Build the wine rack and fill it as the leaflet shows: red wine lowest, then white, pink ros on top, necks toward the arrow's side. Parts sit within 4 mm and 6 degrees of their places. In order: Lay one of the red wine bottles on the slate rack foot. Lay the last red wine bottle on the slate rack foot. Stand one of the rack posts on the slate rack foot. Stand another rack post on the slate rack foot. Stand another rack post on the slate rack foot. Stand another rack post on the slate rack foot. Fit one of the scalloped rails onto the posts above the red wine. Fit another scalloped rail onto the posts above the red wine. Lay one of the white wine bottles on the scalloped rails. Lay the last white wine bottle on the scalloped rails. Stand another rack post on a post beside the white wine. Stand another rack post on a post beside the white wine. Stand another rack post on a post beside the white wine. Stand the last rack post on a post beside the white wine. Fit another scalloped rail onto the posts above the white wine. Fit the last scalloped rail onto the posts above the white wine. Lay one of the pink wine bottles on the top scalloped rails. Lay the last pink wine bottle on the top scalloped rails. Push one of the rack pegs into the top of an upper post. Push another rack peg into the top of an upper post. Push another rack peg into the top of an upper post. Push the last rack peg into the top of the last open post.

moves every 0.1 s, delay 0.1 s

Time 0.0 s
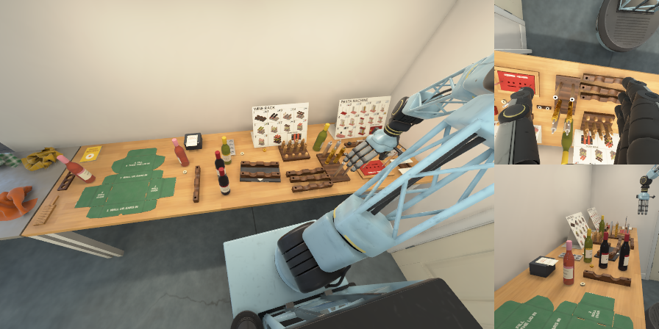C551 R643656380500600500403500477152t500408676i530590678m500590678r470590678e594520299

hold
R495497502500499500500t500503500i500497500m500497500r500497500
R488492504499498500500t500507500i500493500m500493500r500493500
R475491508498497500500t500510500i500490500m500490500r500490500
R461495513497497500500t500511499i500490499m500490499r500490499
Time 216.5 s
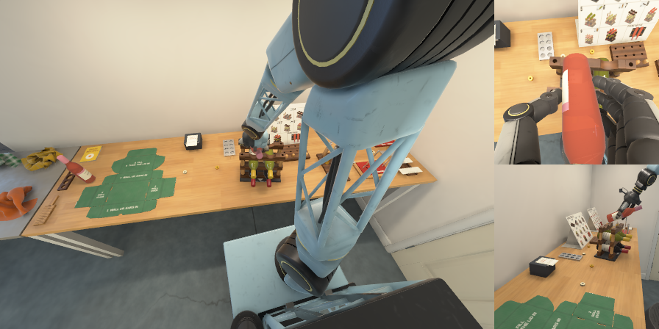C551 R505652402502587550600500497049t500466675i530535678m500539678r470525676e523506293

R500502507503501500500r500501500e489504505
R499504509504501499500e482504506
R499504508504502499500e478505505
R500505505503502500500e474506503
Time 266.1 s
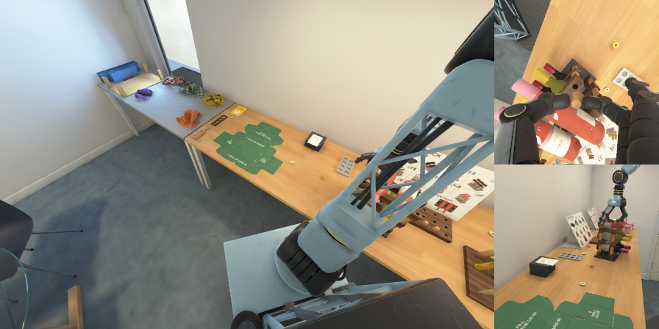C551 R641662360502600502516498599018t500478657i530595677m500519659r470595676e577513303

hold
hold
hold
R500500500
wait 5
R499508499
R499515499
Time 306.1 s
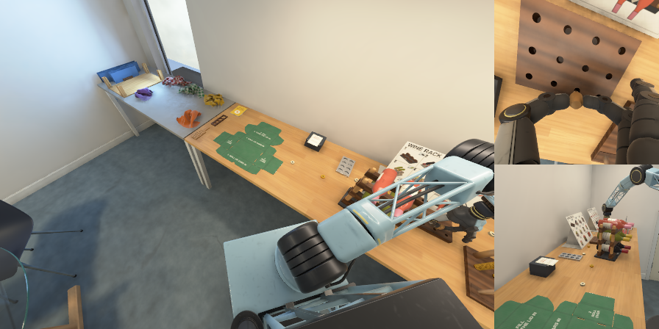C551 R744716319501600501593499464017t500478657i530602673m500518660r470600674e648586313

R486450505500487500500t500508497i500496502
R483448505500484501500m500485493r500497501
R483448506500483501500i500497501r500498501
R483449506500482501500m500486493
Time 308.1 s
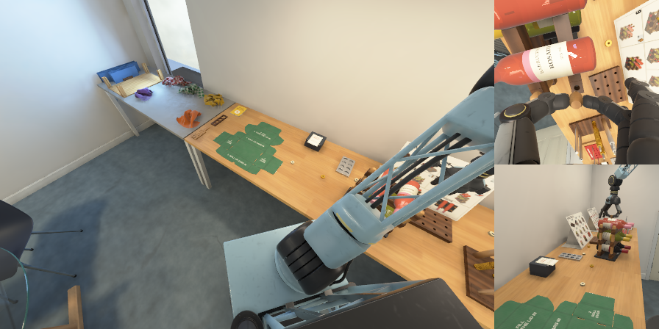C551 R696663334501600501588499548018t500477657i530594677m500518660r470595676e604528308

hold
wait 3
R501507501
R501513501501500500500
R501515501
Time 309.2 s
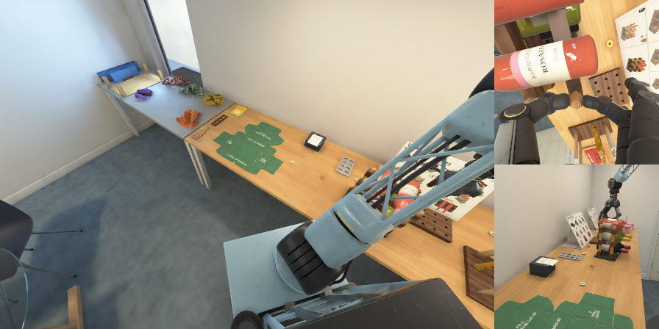C551 R697669335501600502588498548018t500478657i530594677m500518660r470595676e607531308

hold
Rm500485492
hold
Rt500506497m500488494
R499500500t500502499m500496498
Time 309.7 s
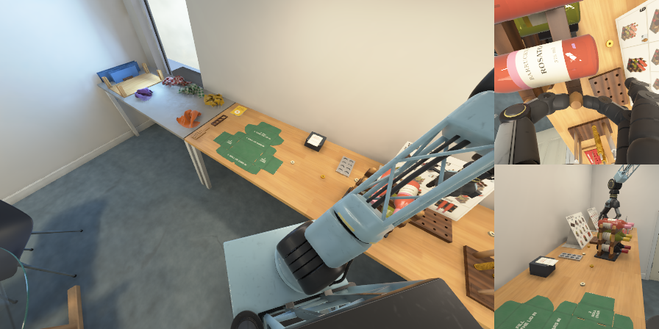C551 R697670335501600502588498548018t500477657i530594677m500518659r470595676e608531309

R499499500t500499500m500500501
hold
Rt500499500m500501500
Rt500499500
R500498500t500497500m500503499
R500491500t500496500
R500485500t500497500
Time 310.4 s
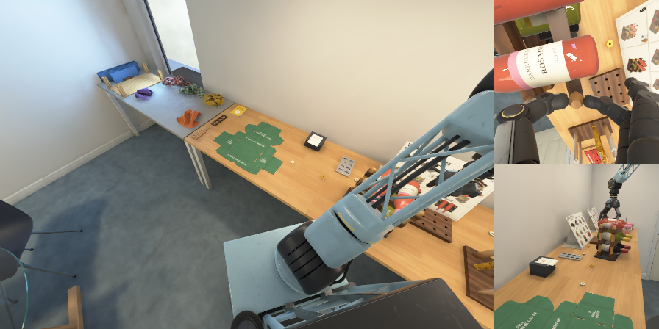C551 R697669335501600502588498548024t500475657i530594677m500522660r470595676e607531309

R500483499t500499500i500511494m500502500r500511494
R500486499i500517491r500517491
R500492499t500501501i500517490r500517491
R500496500i500516489r500516490
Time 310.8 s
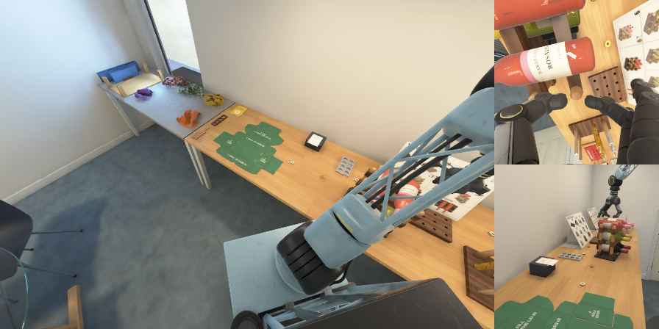C551 R697663334501600502588498548028t500473657i530606671m500524660r470607670e605529307

R500499500i500514489r500514489
Ri500512491
Rt500502500i500508494m500499500r500507494
R500500500t500505500m500496500
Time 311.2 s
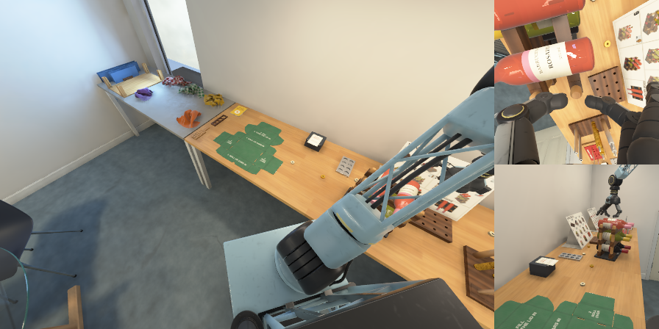C551 R697663334501600502588498548027t500473658i530623658m500524660r470622659e604528307

R500501500
Rt500504500m500496500
R500501500t500503500m500496500
R500501500t500503500m500496500
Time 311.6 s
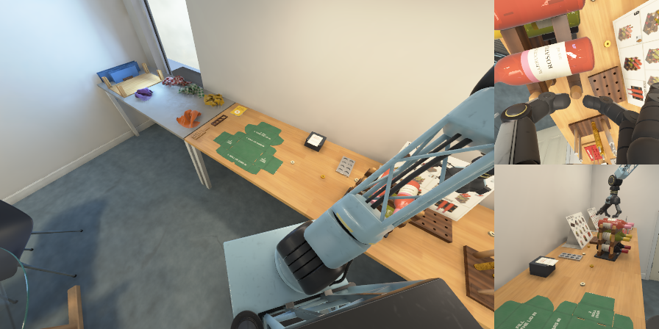C551 R697663334501600502588498548019t500478658i530625657m500520660r470625657e604528307

R500502500t500503500m500496500
Rt500504500m500496501
R500501500t500504500m500496501
R499501500t500504500m500495500
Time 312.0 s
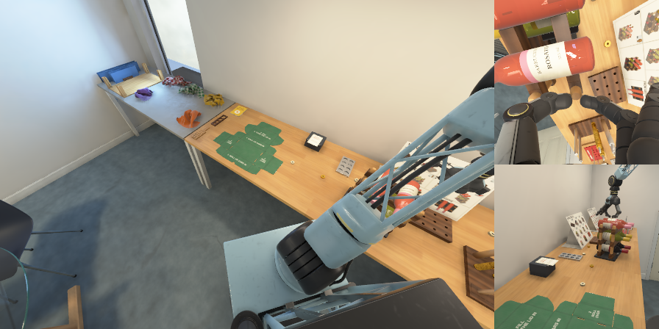C551 R697663334501600502588498548011t500481658i530625657m500515660r470625657e605529307

R499502500t500504500m500495500
R500507500t500504500m500494500
R500512500t500504500m500495500
R500516500t500504500
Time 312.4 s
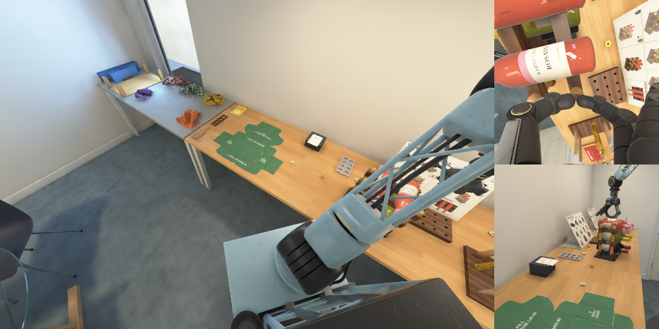C551 R697665334502600502588498548000t500486658i530625657m500509660r470625657e605529308

R499519500
R499521500t500503501
R499519500
R499519499
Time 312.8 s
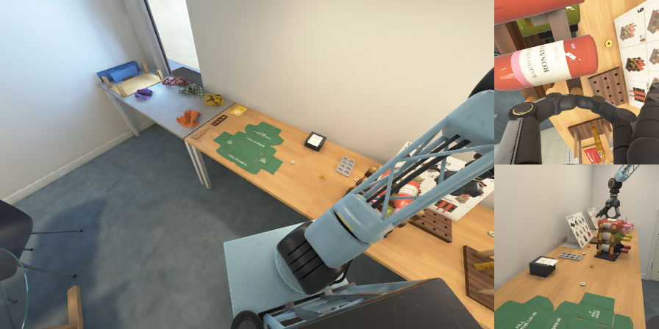C551 R698668335502600502588497548000t500489656i530625657m500508658r470625657e608530309

hold
hold
R500506500t500492503m500508503
R500494500t500486504m500513504
R500484500t500480504m500519503
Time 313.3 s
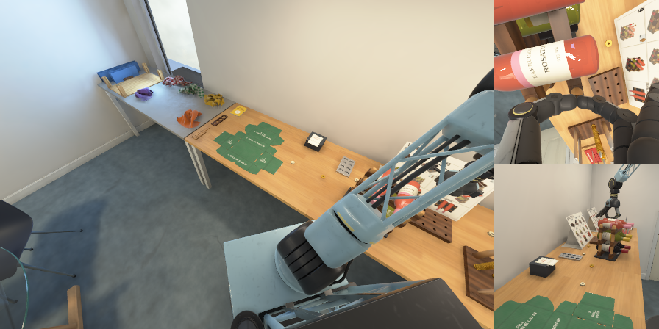C551 R698668334502600502588497548000t500489655i530625657m500509657r470625657e607530309

R498473499t500481502m500518502
R495461497t500487501m500512500
R492453496t500491499m500508499e478480485
R482451491t500492502m500508502
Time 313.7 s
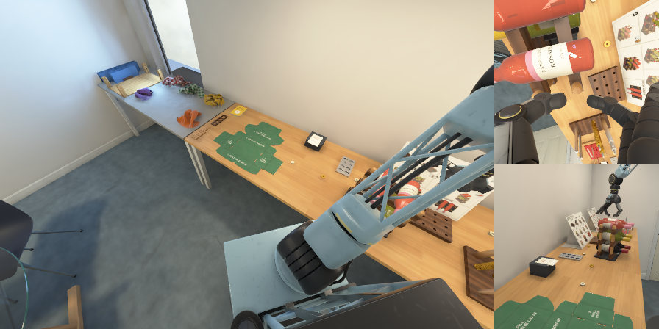C551 R696658334502600502588498548036t500469659i530625657m500529661r470625657e602526306

R474454486t500490508m500509508
R471460486t500493508m500508509
R474466488
R480476490t500499502m500501502
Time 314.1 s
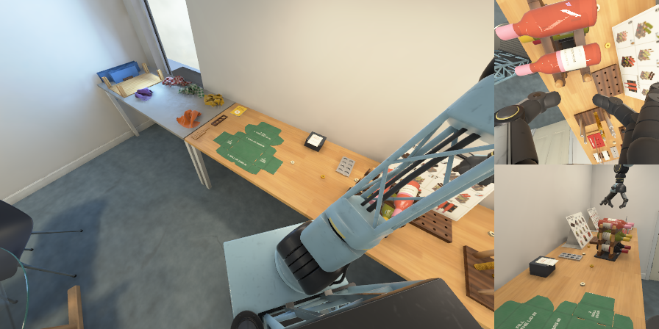C551 R688640329502600502588497548057t500459664i530625657m500539667r470625657e588517298

R487484493t500499501
R494493497t500500499
hold
Rt500500499
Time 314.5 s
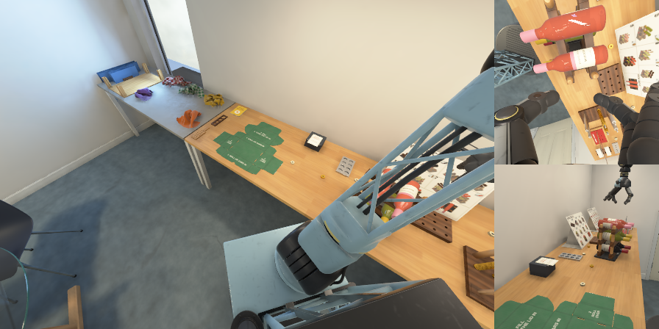C551 R682632326502600502588498548060t500457667i530625657m500541669r470625657e581513294

hold
hold
hold
hold
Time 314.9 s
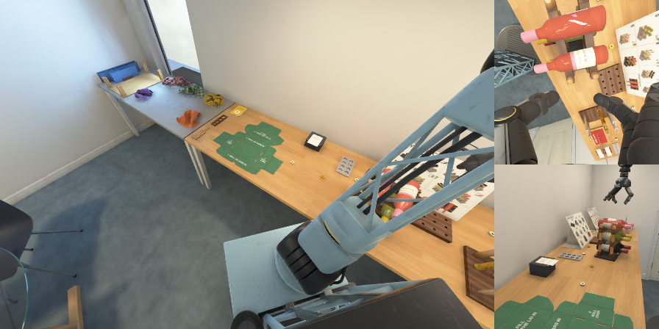C551 R682632326501600502588498548060t500458666i530625657m500541669r470625657e581513295

hold
hold
hold
hold
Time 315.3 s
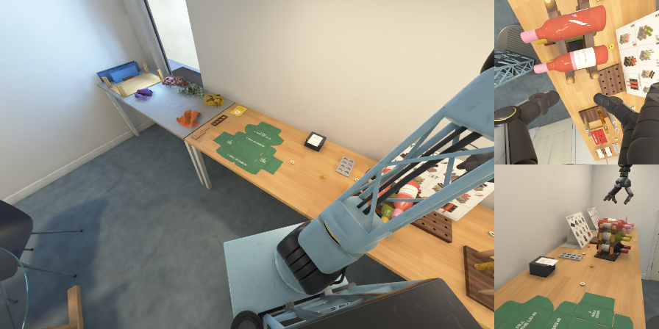C551 R682632326501600502588498548060t500458666i530625657m500541669r470625657e581513295

hold
hold
hold
hold
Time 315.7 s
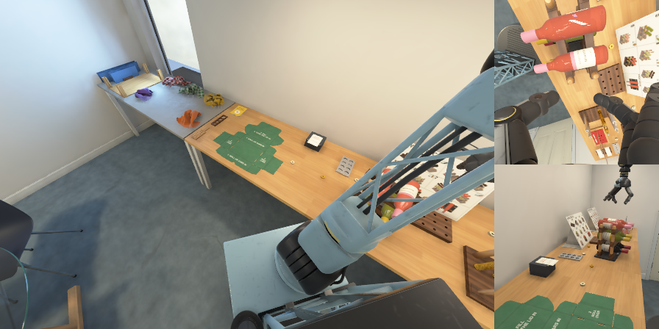C551 R682632326501600502588498548060t500458666i530625657m500541669r470625657e581513295

done
